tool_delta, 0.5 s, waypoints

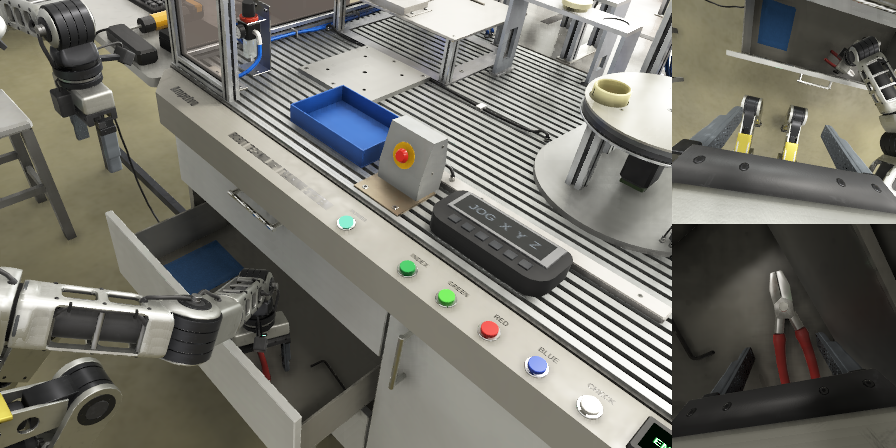R -90 1017 716, 7 97 -23, -93 -2 -38, 86. L -363 552 815, 0 100 0, 67 0 -74, 110. Camera 1032, 4 65 76, 100 -6 0

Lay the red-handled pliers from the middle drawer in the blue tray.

R499501502500500500465 L500500499
